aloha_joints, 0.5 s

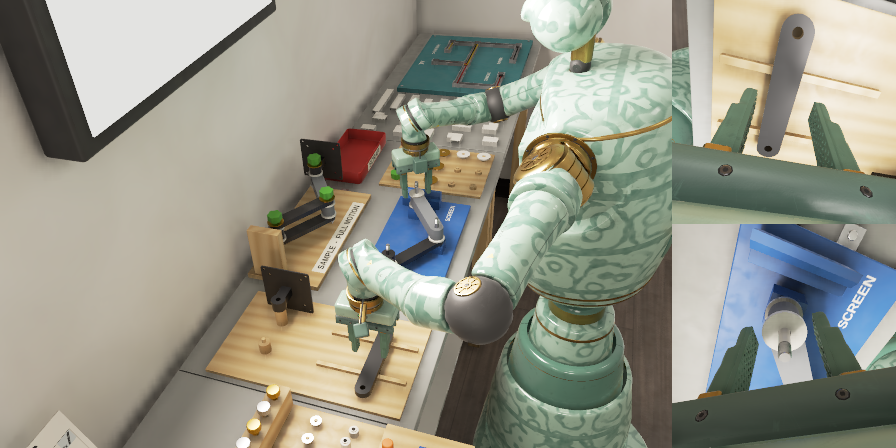R joints 56 28 -60 108 108 -136 -11, 430 -126 83, -1 -1 -100, -80 -60 1, 50. L joints 58 86 -74 121 101 -86 -25, 344 410 76, 0 0 -100, 100 6 0, 48. Torso joints 333. Base. Camera -27 1202 1018, 38 -71 -59, -91 -41 -8
[1.020, 1.497, -1.290, 2.105, 1.763, -1.498, -0.433, 0.43, 0.970, 0.495, -1.039, 1.880, 1.889, -2.372, -0.200, 0.46, 0.333, 0.000, 0.000, 0.000]

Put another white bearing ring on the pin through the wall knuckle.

[1.020, 1.497, -1.290, 2.106, 1.763, -1.498, -0.432, 0.43, 1.007, 0.520, -1.049, 1.900, 1.941, -2.379, -0.170, 0.46, 0.333, 0.000, 0.000, 0.000]
